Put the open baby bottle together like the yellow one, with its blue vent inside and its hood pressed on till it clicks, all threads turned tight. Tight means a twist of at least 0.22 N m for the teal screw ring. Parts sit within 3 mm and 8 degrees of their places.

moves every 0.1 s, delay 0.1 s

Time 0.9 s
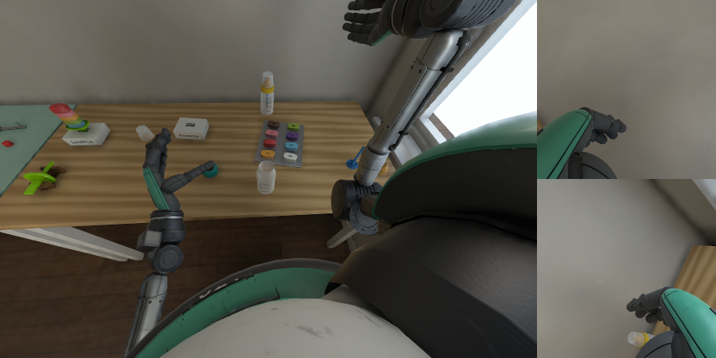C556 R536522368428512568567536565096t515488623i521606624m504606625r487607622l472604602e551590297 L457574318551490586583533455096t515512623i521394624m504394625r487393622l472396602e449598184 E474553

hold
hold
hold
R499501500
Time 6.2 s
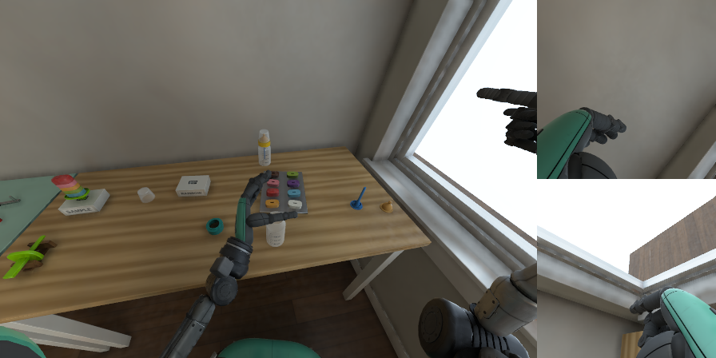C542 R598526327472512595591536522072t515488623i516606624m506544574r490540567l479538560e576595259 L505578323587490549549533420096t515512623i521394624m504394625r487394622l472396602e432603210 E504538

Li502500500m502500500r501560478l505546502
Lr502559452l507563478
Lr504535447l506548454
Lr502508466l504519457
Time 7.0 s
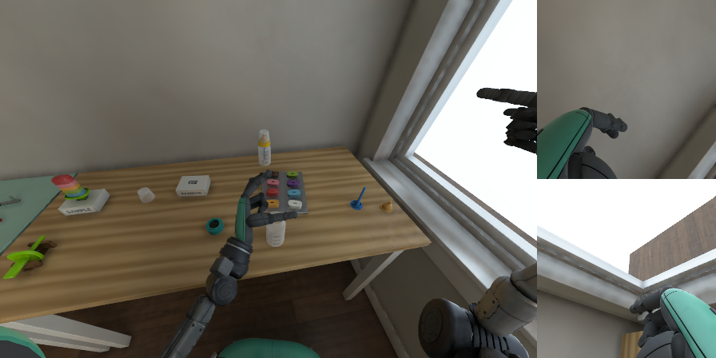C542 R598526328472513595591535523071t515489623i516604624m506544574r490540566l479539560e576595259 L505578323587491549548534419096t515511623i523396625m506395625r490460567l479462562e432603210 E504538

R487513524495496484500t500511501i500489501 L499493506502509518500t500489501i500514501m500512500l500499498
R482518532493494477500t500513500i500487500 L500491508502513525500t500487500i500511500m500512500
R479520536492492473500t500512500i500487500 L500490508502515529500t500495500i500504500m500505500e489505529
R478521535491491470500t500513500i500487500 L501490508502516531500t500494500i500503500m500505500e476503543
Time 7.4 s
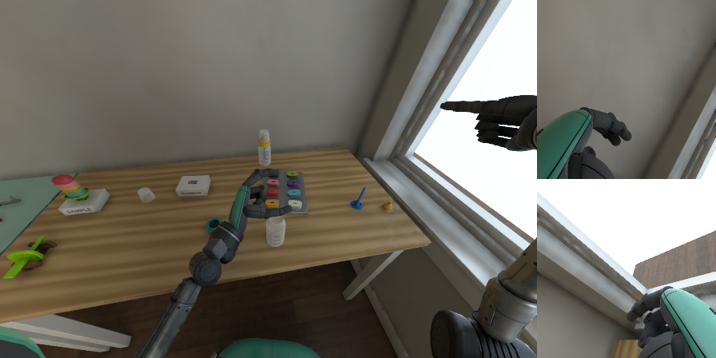C542 R592533339470529591595511528047t515504624i516588625m506544574r490540566l479539560e581595254 L505576325592518534522547415072t515497624i524412626m506408625r490460566l479461560e430604217 E504538

R478521532491491468500t500514500i500487500 L501491508502515532500t500496500m500502500e468499555
R478522529491491468500t500503500i500497500 L501491507502515531500t500488500i500505500m500505500r500500498l500500498e468493562
R479524527490491468500t500512499i500488499m500500498r500500498l500500498 L502492506502516531500t500498500i500501500m501503500r499500500l501500500e471488566
R480525524490491467500t500501500i500497500m499500500r500500499l501500500 L504492506502516531500t500501500i500499500r500500501
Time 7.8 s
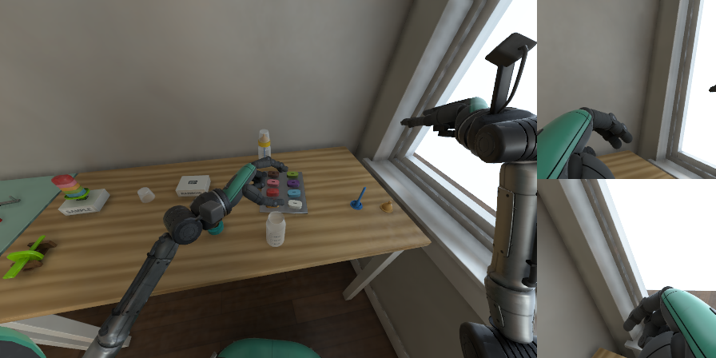C542 R584543351478553582588474540031t515515624i516577625m506544574r490540566l479539559e589592252 L506574328582555516482551416061t515489624i524415626m506413625r490460565l479461559e418602241 E504538

R482527521490490467500t500503500i500497500m500500501l501500500e522486498 L504492507503516532500i500498500r500500501l500500501
R483529517489490467500t500504500i500496500m500500501l500500501e521485498 L504492506503516532500
R484530514489490467500t501517497i501483497m500500497r500501498l500501498 L504492506502516532500
R485531511489489467500t499500500i499500500m500499500r500500501l500500501 L505492506502516531500
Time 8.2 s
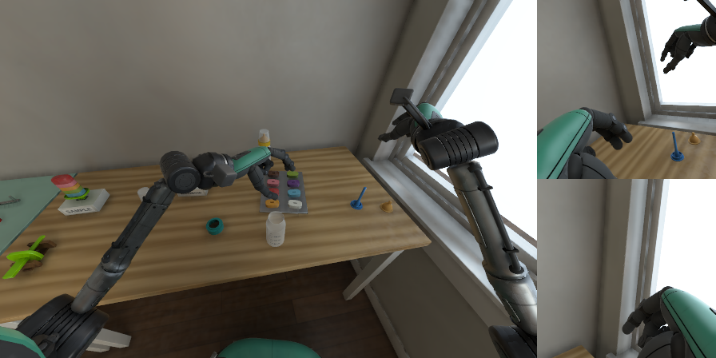C542 R577556358498571570563446557018t515523624i516568625m506544573r490540565l479539559e597586251 L506572330553585503444538426065t515493624i524413626m507413625r490460566l478461560e413590268 E504538

R487533508489489468500t499496501i499506501m500500501l500500501 L505492506503516531500
R489534506489489468500 L505493506503515530500
R490534504490489468500 L505493505502513527500
R491535502490488468500e513488496 L504494505502511522500
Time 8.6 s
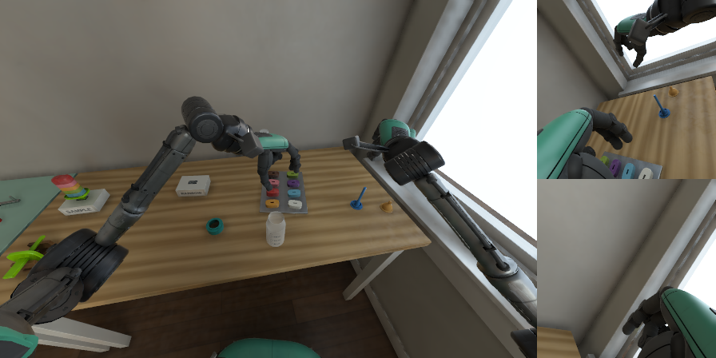C542 R573571361525577559521436574024t514519625i515574626m506544574r490540566l479539560e602582250 L506570332511599499419508443065t515493624i524413626m507413625r490460566l478461560e419575288 E504538

R492537499489487468500t501500500e513488496 L503495504502508516500
R495537498489487468500e512489496 L501497501501505509500
R496538496490487468500e510492496
R498539496490487469500e509492495 L500499500
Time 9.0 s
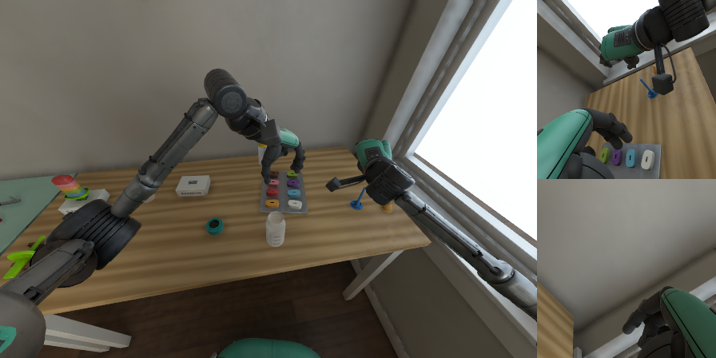C542 R572584360546570554485446583024t515519625i515574626m506544574r490540566l479539560e607578249 L506569333499600500415499448065t515493624i524413626m507413625r490460566l478461560e423569294 E504538

R499540495489486469500
R502541495489486470500
R505542494490486470500
R509543495491486472500
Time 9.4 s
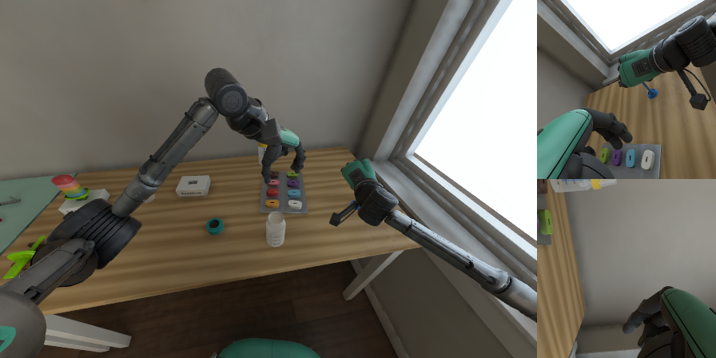C542 R574602358564552556448477582024t515519625i515574626m506544574r490540566l479539560e609576247 L506569333500600500415500448065t515493624i524413626m507413625r490460566l478461560e424569294 E504538

R512539498491487475500
R514532503492489480500
R513521505495492486500
R508511503497495493500
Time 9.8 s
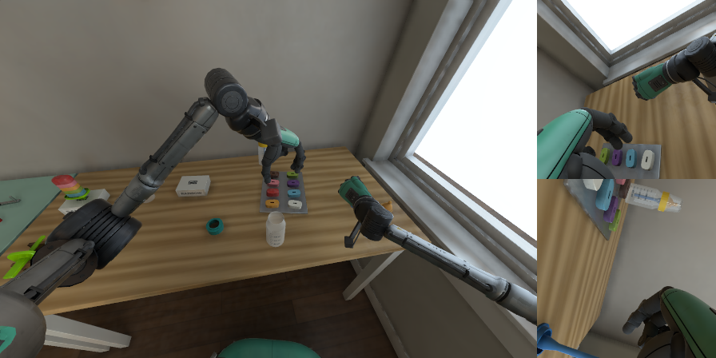C542 R579613359569541560435498576024t515519625i515574626m506544574r490540566l479539560e611574246 L506569333500600500415500448065t515493624i524413626m507413625r490460566l478461560e424569294 E504538

R502502501499498498500
hold
hold
hold
R500500500
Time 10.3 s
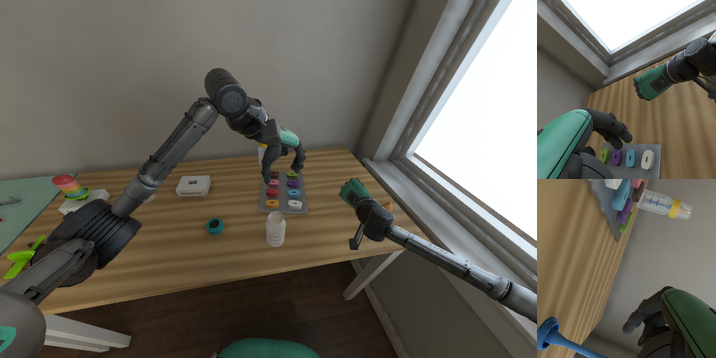C542 R580614359568541561434500575024t515519625i515574626m506544574r490540566l479539560e611574246 L506569333500600500415500448065t515493624i524413626m507413625r490460566l478461560e424569294 E504538

R501503501t500505500i500495500
R504511503t500506500i500494500
R507519505t500506500i500494500
R508525507t500503499i500497499
R510526509t501512497i502488497m500500498r500500498l500500498
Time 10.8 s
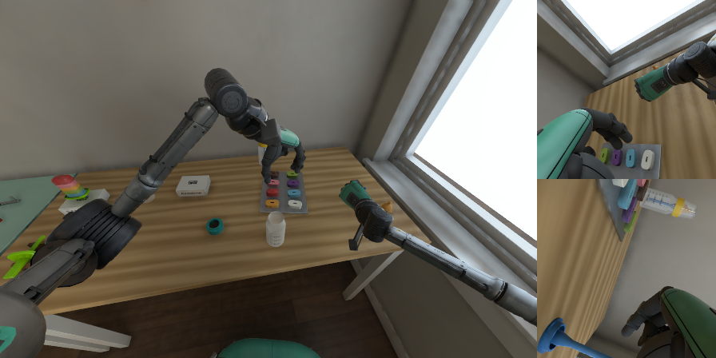C542 R582619361568541561434500575016t515525625i515568626m506544574r490540566l479539560e609576247 L506569333500600500415500448065t515493624i524413626m507413625r490460566l478461560e424569294 E504538

R513522512t500501500i500498500m500500499r499500500l500500499e494505506
R516516514t500508498i501491498m500500499r500500498l500500499
R515510514t499496501i499505501m500500501r500500501l500500501
R511507510
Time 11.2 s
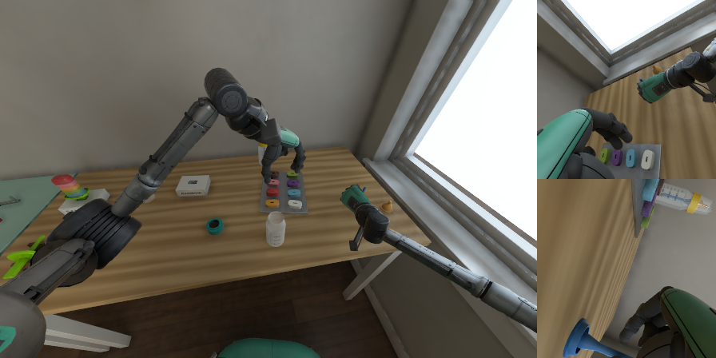C542 R587627366568541560434500575005t516532623i516561624m506544573r490540565l478539559e607578249 L506569333500600500415500448065t515493624i524413626m507413625r490460566l478461560e424569294 E504538

R506503505
Ri499502501
hold
hold
R498499496t500501500i500498500
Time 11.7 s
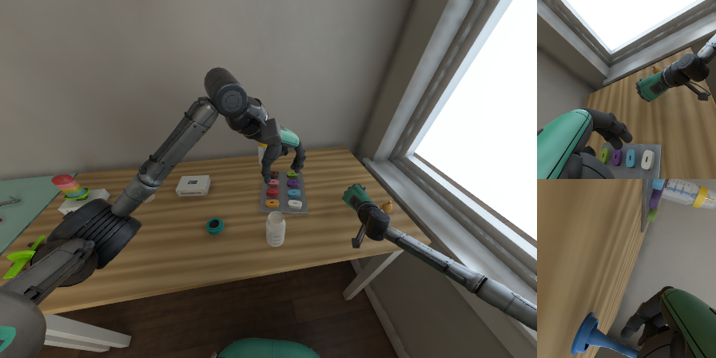C542 R590628368568541561434500575012t515528624i515567626m506544574r490540566l478539560e606578250 L506569333500600500415500448065t515493624i524413626m507413625r490460566l478461560e424569294 E504538

R497499492t501504500i501495499
R497499493t501510498i502489497m500500498r500501498l501500498
Rt500502500i500497499m500500501r500501500l501500500
R500500500t500506498i500493498m500500499r500500498l501500499
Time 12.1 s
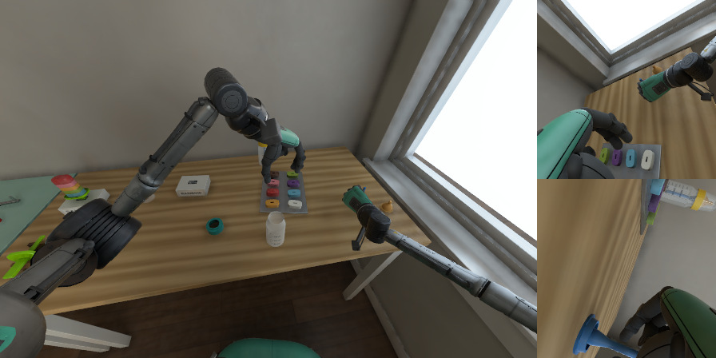C542 R588628366568541561434500575003t516534623i516559624m506544573r490540565l479539559e607578248 L506569333500600500415500448065t515493624i524413626m507413625r490460566l478461560e424569294 E504538

Rt500495501i499505502m500500501r500500501l500500501
R500500500
Rt500500502i500501502
Ri500496501
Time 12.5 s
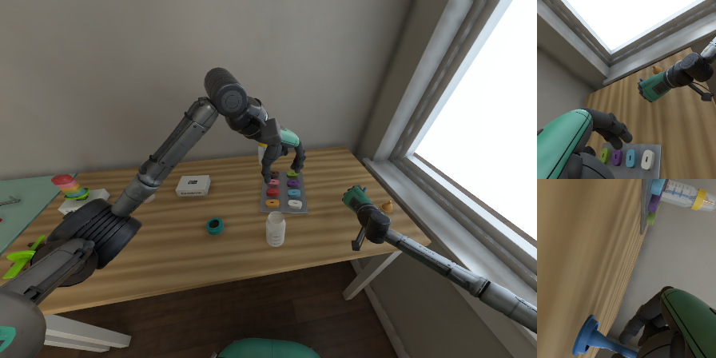C542 R588628366568541561434500575007t516531624i516562625m506544574r490541566l479539559e607578248 L506569333500600500415500448065t515493624i524413626m507413625r490460566l478461560e424569294 E504538

Rt499505500i500494500
Rt500506500i501493500
Rt500506499i501493499
Rt500501499i501496499
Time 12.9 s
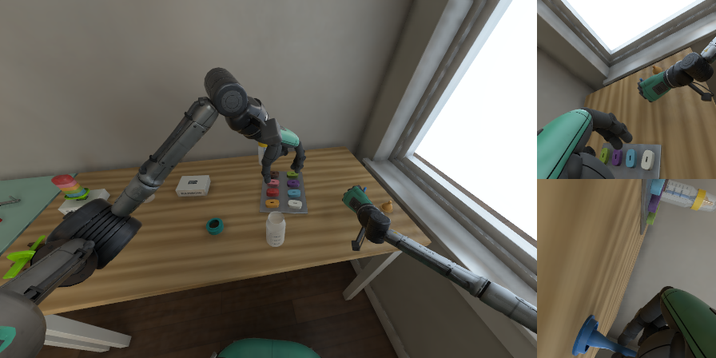C542 R589628366568541561434500575000t515536625i516557627m506544574r490541566l479539560e607578248 L506569333500600500415500448065t515493624i524413626m507413625r490460566l478461560e424569294 E504538

Rt500505498i501493497m500500499r500500499l500500499
Rt500508497i501492497m500500497r500500497l501500497
Rt501509497
Rm500500497r500500497
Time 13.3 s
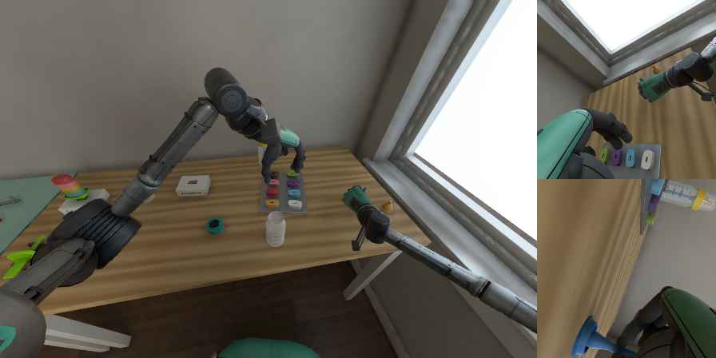C542 R589628366568541561434500575000t515535624i516555626m506544572r490541564l479539558e607578248 L506569333500600500415500448065t515493624i524413626m507413625r490460566l478461560e424569294 E504538

Rt501508498m500500497r500500497l500500498
Rm500500497l500500498
Ri501492497m500500497r500500497l500500498
R500498500m500500497r500500497l500501498
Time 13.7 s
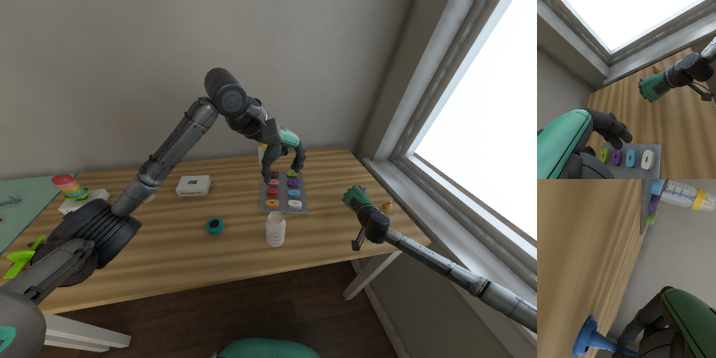C542 R589628366568541561434500575000t515536624i516555626m506544569r490540561l479539555e607578248 L506569333500600500415500448065t515493624i524413626m507413625r490460566l478461560e424569294 E504538

R500489499501500497500
R500478497502500493500m500500497r499501498l500501498
R500469487503500485500
R500465476505500478500
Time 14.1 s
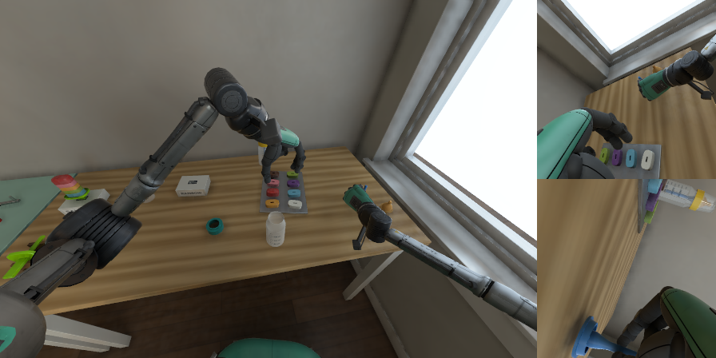C542 R589621364572533561434505575000t515536624i516555626m507544565r490541558l479540553e609576247 L506569333500600500415500448065t515493624i524413626m507413625r490460566l478461560e424569294 E504538

R500465468506500472500i501493498m500501499r500501499l500501499
R498468465507501469500
R495471464507501468500
R493473464507501467500e507494490
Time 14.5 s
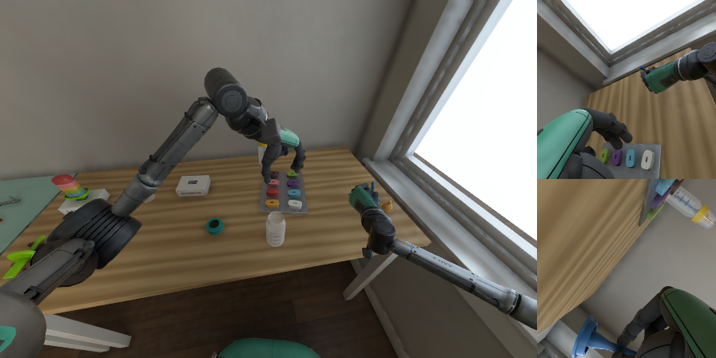C542 R588608352578502563439522576000t515536624i516556626m507545564r490542557l478541552e614572241 L506569333500600500415500448065t515493624i524413626m507413625r490460566l478461560e424569294 E504538

R490474466507500466500e505495492
R487476467508500465500e502499494
R483478469508500465500e499503494
R479481471508501465500e498505496
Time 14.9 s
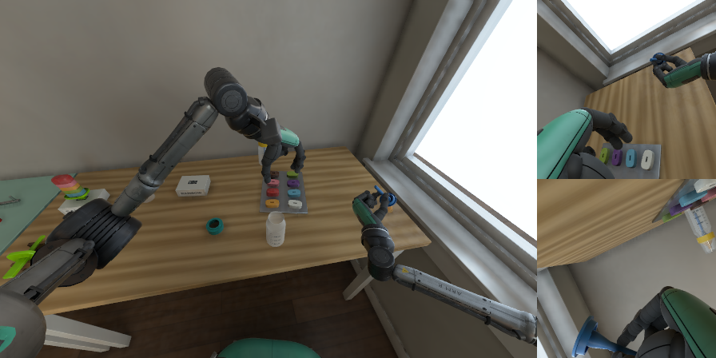C542 R583596339569461561453540578000t515536624i516556626m507545564r490542557l478541552e616571238 L506569333500600500415500448065t515493624i524413626m507413625r490460566l478461560e424569294 E504538

R475483474508501464500
R472486476508500464500
R469489480508500465500
R467491484508500465500
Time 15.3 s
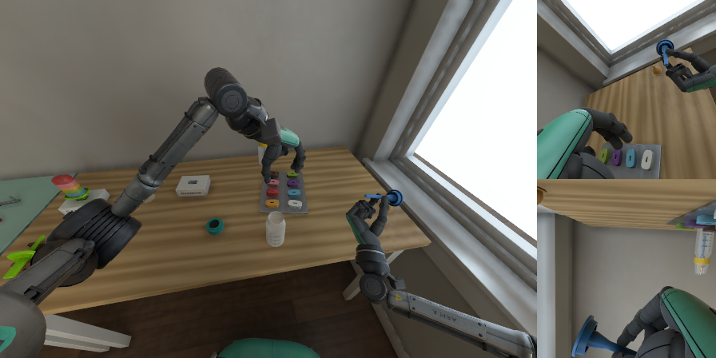C542 R572589328541428556475550583000t515536624i516556626m507545564r490542557l478541552e614574237 L506569333500600500415500448065t515493624i524413626m507413625r490460566l478461560e424569294 E504538

R464494489508500465500
R463497492508500464500
R461500496508500465500
R461501498508500465500
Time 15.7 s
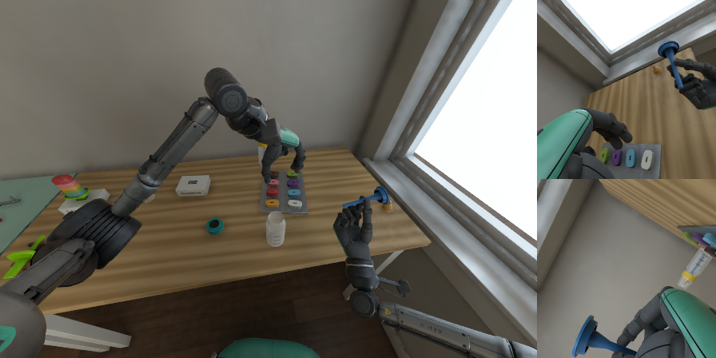C542 R556586324501412547500547588000t515536624i516556626m507545564r490542557l478541552e611578239 L506569333500600500415500448065t515493624i524413626m507413625r490460566l478461560e424569294 E504538

R460502501508500465500e493504512
R460504503507500465500e494502513
R459505506507500466500e494502513
R459506507507500466500e493503512
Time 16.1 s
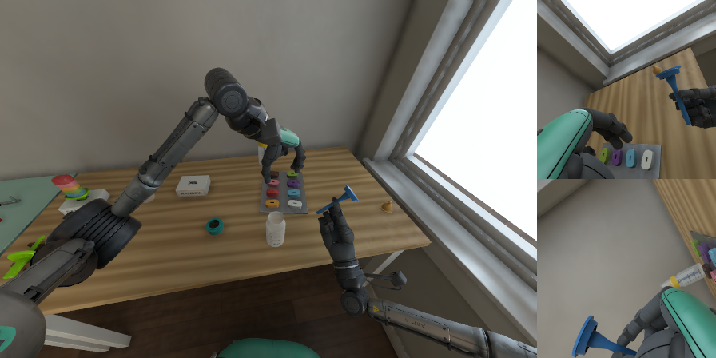C542 R536588325455419537521531593000t515536624i516556626m507545564r490542557l478541552e608579244 L506569333500600500415500448065t515493624i524413626m507413625r490460566l478461560e424569294 E504538

R457506508507500467500e492503513
R457507509507500468500e492503514
R457507510506500471500e490504514
R460506509505500474500
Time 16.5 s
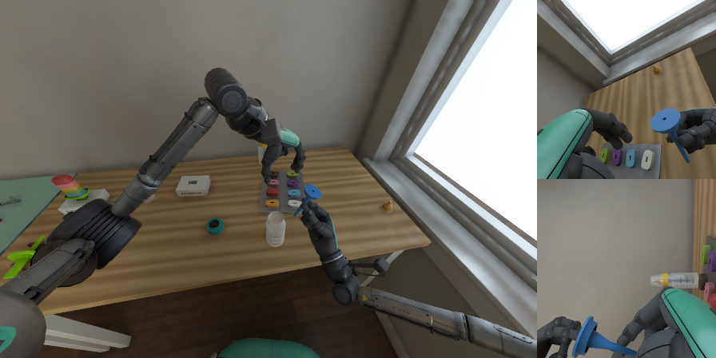C542 R518592328424443531530510595000t515536624i516556626m507545564r490542557l478541552e604581250 L506569333500600500415500448065t515493624i524413626m507413625r490460566l478461560e424569294 E504538

R467503506504500480500
R475501503503500486500
R486500501501500492500
R495499500
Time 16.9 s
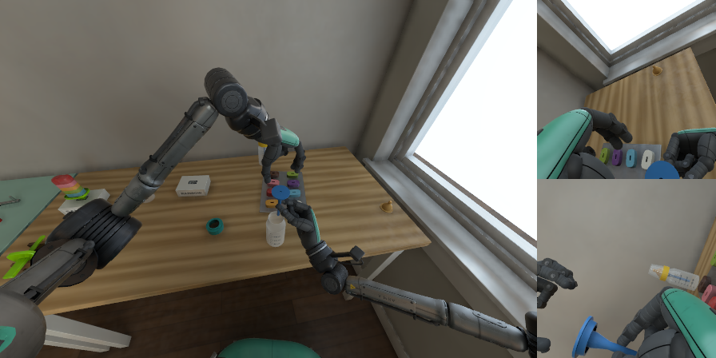C542 R507594330413459529531500595000t515536624i516556626m507545564r490542557l478541552e601582252 L506569333500600500415500448065t515493624i524413626m507413625r490460566l478461560e424569294 E504538

hold
hold
hold
R506507500499500501500 L500509497t500499500
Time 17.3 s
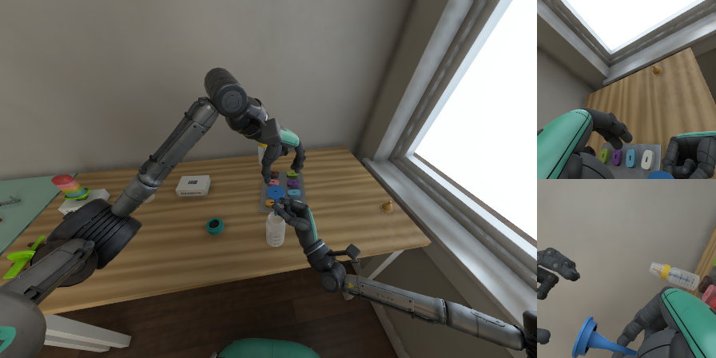C542 R507594330413460529532500595000t515536624i516556626m507545564r490542557l478541552e601582252 L506569333500600500415500448065t515493624i524413626m507413625r490460566l478461560e424569294 E504538

R510514500497500501500 L500518494t500490500i500504500m499505500r500500499l501500499
R509520500 L499526492500500499500t500497500i500501500m500502500r500500499l501500500
R503518500 L499527492t500493500i500503500m500504500
R500512500t502508498 L499529494t500502500m500501500r500500501
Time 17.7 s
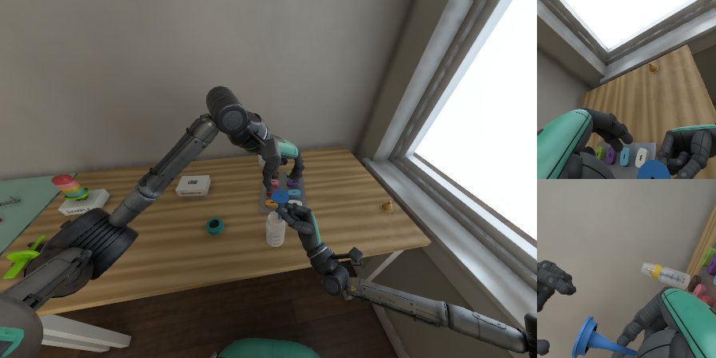C542 R510601330414460530532503595000t515536624i516556626m507545564r490542557l478541552e601583252 L506579330501600500415501448056t515487624i524415626m507416625r490460565l479461560e420574289 E504538

R499505500 L500528497
L500525499
L500520500
L500511500
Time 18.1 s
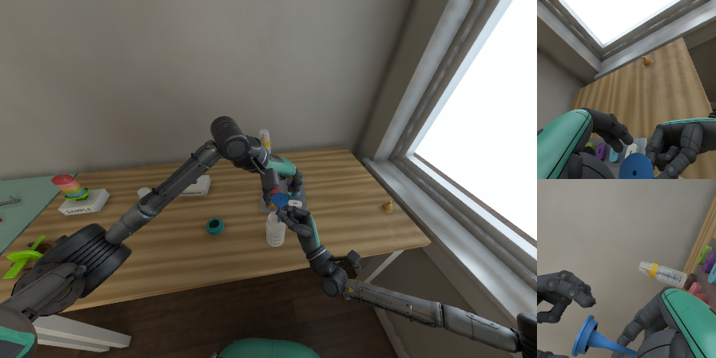C542 R510602330414460530532503595000t515536624i516556626m507545564r490542557l478541552e600583252 L506588330501600500415500448057t515489624i524416626m506417625r490460566l479461560e418578285 E504538

hold
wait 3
L500499500
L500499501499500500500
hold
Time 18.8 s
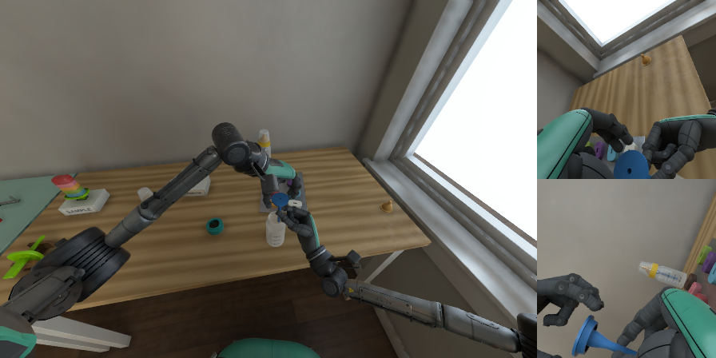C542 R510602330414460530532503595000t515536624i516556626m507545564r490542557l478541552e600583252 L506589330501600500415500448058t515489624i524416626m506417625r490460566l479461560e418579285 E504538

L500499501499500500500
hold
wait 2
Lt500495500i500505500m500505500
hold
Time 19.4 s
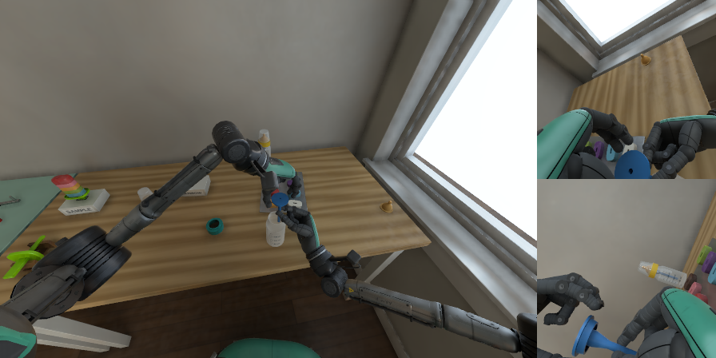C542 R510602330414460530532503595000t516536624i516556626m507545564r490542557l478541552e600583252 L506589330501600499415500448057t515489624i524416626m506417625r490460566l479461560e418578285 E504538

Li500505500m500505500
Lt500496500i500505500m500505500
Lt500496500i500505500m500505500
Lt500496500i500506500m500505500
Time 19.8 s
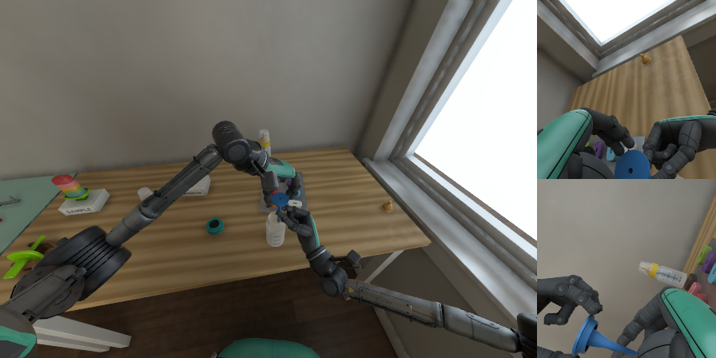C542 R510602330414460530532503595000t516536624i516556626m507545564r490542557l478541552e600583252 L506589330501600499415500448045t515484624i524423626m506424625r490460566l479461560e418578285 E504538

Lt500501500i500506500m500505500
Lt500500499i500501500m500501500
Lt500494499i500501499m500502499r500500499l500500499
Lt500491499i500501499r500500497l500500497
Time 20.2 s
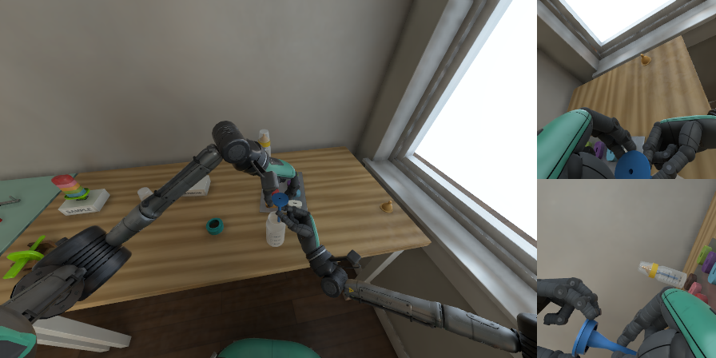C542 R510602330414460530532503595000t516536625i516556626m507545564r490542557l478541552e600583252 L506588330501600499415500448043t515485624i524427626m506427626r490460566l479461560e418578285 E504538

Li500503499
Lm500503499r500500497l501500497
Lt500494500r500500497l501500497
Li499503500r500500497
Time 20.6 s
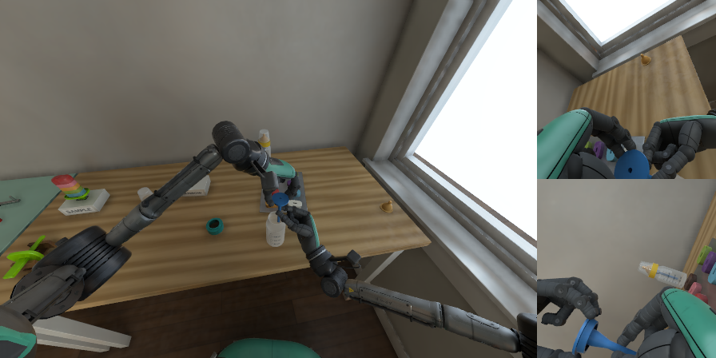C542 R510602330414460530532503595000t516536624i516556626m507545564r490542557l478541552e600583252 L506589330501600499415500448041t515482624i524427625m506426625r490460562l479461555e418578285 E504538

Ll500499498
Rt501506498i501494498
R500500500499500501500t500502499i500498499 Lt501494499r500499499
Rt500499500i500501500
R500500499t500499500
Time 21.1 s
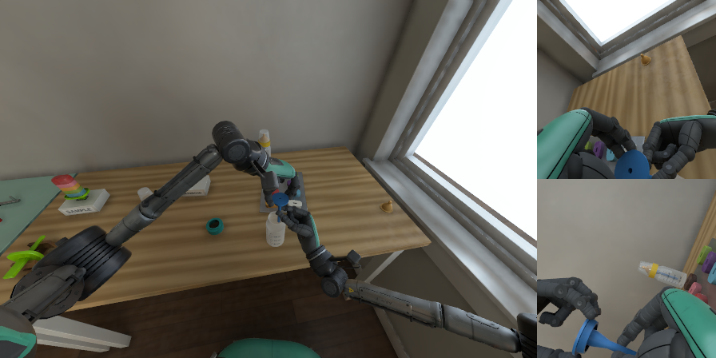C542 R510602330414459530532504595000t515536624i516556626m507545564r490542557l478541552e600584252 L506589330501600499415500448040t515482625i524427625m506426625r490460560l479460554e418578285 E504538

R502500499501500499500t500498500i500502500 Lr499499499l500499499
R510500496t500498500i499503500
R519500494500500499500t500495500i499507500m500500502r500500501l500499501
R528502489498502494500t500490500i499511500m500499505r500500502l501498503
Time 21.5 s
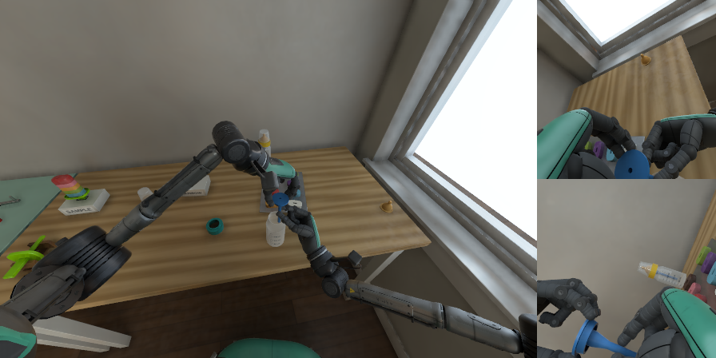C542 R512602329414460530532503595003t515533625i516559626m507545564r490542557l478541552e603582250 L506589330501600499415500448040t515482624i524427625m506426625r490459559l478459553e419578285 E504538

R531506487496505488500t500486500i500515500m500500504r500499506
R519518488494507483500t500483500i500516500m500499506l501499505
R501529490493507480500t500487500i500513500m500499505r500500504e506497490 L499501499
R495534491492507479500m500499505r500500502l500500503 L498507500
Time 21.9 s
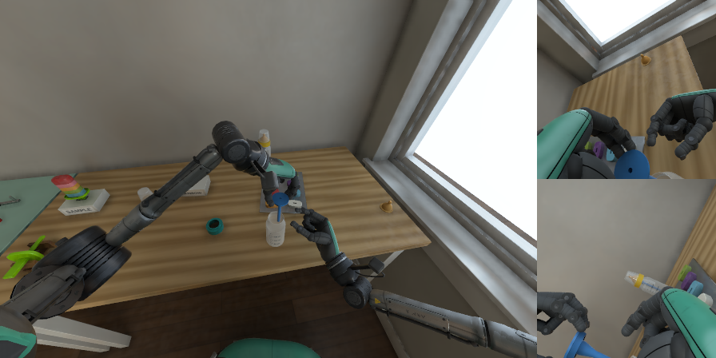C542 R520609325410481540540503592030t515515625i515578626m507544571r490541563l479539557e609577244 L506589330501600499415500448040t515482624i524427625m506426625r490459559l478459553e418579285 E504538

R499532490493507481500r500500502l500500502 L497513501
R506528490495506485500l500500502 L496520501501500501500
R508521491496504489500 L496524500
R506512495498502494500r500499501 L496526500
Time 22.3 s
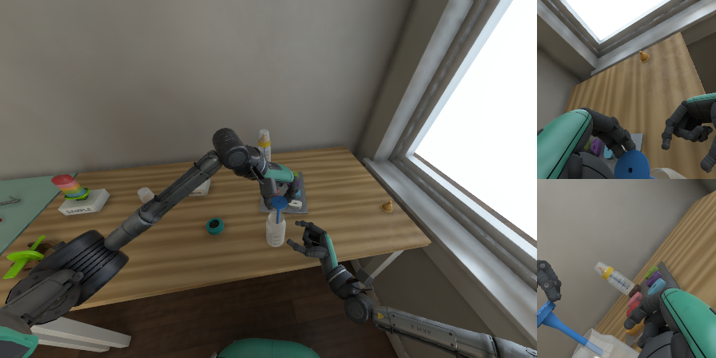C542 R521620322412503547547501588035t515512625i515581626m507543574r490541565l479539559e610578240 L505594330500600500415500448040t515482624i524427625m506426625r490459559l478459553e416581282 E504538

L498526500
R500500500500500499500 L499523501
L500518500
L500510500
